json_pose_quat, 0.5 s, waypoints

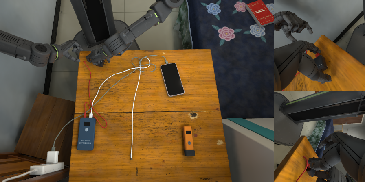R 280 -171 716, 29 51 -81, -87 49 0, 29, tips 13 10 105, 13 68 105, 5 37 62, -8 34 55, -18 33 50. L 326 -90 675, 1 1 -100, 51 86 2, 72, tips 13 0 104, 20 -79 105, 5 -90 105, -9 -34 55, -18 -33 50. Base. Camera 826 -118 1551, -31 13 -94, 40 91 0
{"right": {"position": [0.280, -0.171, 0.716], "rotation": [0.267, -0.478, 0.822, 0.158], "gripper": 0.029, "thumb": [0.013, 0.010, 0.105], "index": [0.013, 0.068, 0.105], "middle": [0.005, 0.037, 0.062], "ring": [-0.008, 0.034, 0.055], "little": [-0.018, 0.033, 0.050]}, "left": {"position": [0.326, -0.090, 0.675], "rotation": [0.003, 0.263, 0.965, 0.007], "gripper": 0.072, "thumb": [0.013, 0.000, 0.104], "index": [0.020, -0.079, 0.105], "middle": [0.005, -0.090, 0.105], "ring": [-0.009, -0.034, 0.055], "little": [-0.018, -0.033, 0.050]}, "base": [0.000, 0.000, 0.000]}

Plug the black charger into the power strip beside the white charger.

{"right": {"little": [-0.018, 0.033, 0.049]}, "left": {"position": [0.329, -0.089, 0.707], "rotation": [0.006, 0.255, 0.967, 0.003], "gripper": 0.039, "thumb": [0.013, -0.018, 0.104], "index": [0.020, -0.062, 0.105], "middle": [0.005, -0.071, 0.105]}}
